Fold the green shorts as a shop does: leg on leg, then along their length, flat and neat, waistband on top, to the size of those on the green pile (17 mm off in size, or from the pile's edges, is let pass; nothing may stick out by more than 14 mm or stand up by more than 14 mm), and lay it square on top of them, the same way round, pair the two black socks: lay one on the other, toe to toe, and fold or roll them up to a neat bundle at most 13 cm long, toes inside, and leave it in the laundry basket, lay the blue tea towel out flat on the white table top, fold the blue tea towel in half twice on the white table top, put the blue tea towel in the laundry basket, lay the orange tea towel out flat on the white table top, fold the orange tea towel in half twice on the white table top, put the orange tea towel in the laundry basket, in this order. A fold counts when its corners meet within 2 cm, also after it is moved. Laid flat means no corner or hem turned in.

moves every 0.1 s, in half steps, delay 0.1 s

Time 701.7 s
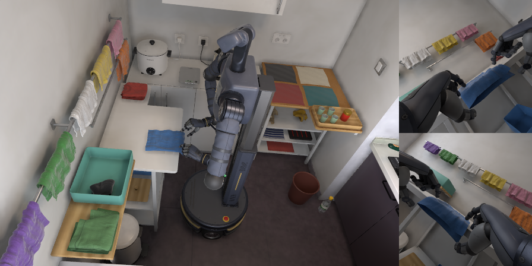C547 R504845571427560469444420476041t515508624i515586626m507544574r490541566l479539560e540785655 L503845533429560536554580473041t515491625i515415625m506457574r490460566l479461559e538787444

R488514492491500526500 L489516509512500524500
R476508489492502523500 L478508513511500520500
R470502490493502517500 L472502511508500515500
R473500493495500509500 L473500509504500509500
R482498497 L480498505503500505500
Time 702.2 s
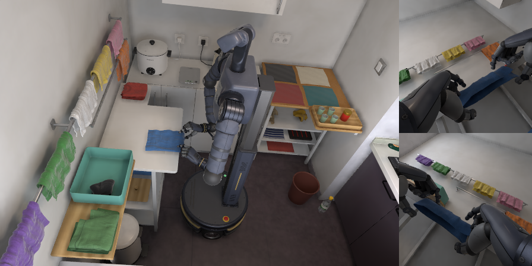C547 R499847569416542465462409484041t515508624i515586626m507544574r490541566l479539560e540792645 L498847535419542541537591481041t515491625i515415625m506457574r490460566l479461559e537793455

R492498500
L499498502500500500500
L502500501
hold
hold
R500504500499500504500t500504500i500495500 L500504500501500502500t500495500i500505500
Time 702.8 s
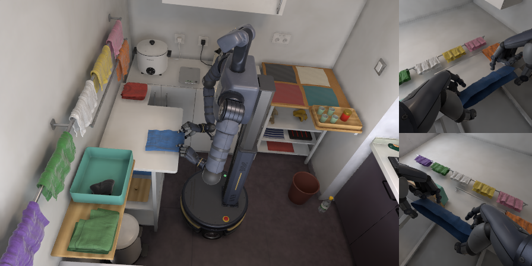C547 R497846569416541464462409484041t515508624i515586626m507544574r490541566l479539560e539792644 L496847536419540542536591482041t515491625i515415625m506457574r490460566l479461559e536793456

R500506500498500508500 L501506498503500505500
R502506501498500508500t500504500 L501506498502500507500t500495500i500505500
R501504502496500507500t500504500i500495500 L501504498502500507500t500497500i500504500
R500504500496500507500i500496500 L502504499502500507500t500497500
R500502500498500508500t500503500 L502502499503500505500t500497500i500505500
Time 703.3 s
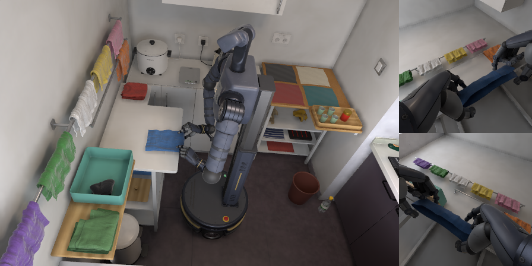C547 R497847569414536463467407486034t515513624i515580626m507544574r490541566l479539560e539793642 L496848536417536542532593483032t515486625i515421625m506457574r490460566l479461559e537795458

R506498502498500506500t501507499i501492499m500500499l500501499 L506496500503500505500t501499500i500501500
R510492503499500504500t501515498i502485497m500500497r500500497l501500497 L509492498503500505500
R515488500499500504500t501515498i501485497l501500497 L513488497
R516486500t500508499i500491499m500500497r500500497l501501497 L515486498
R516486500t500501500i500496500m500500497r500500497l501501497 L515484498
